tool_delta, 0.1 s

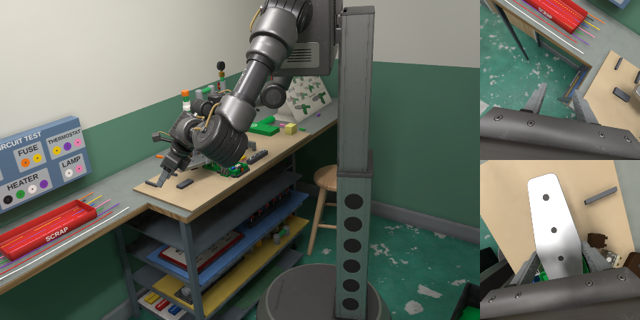R -218 709 1613, -12 99 -11, -67 0 74, 79. L -299 611 1243, -55 82 14, 26 0 97, 50. Base. Camera 797, -3 41 91, 100 8 0

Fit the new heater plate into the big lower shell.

R542491514503501483490 L500500500 B500500500
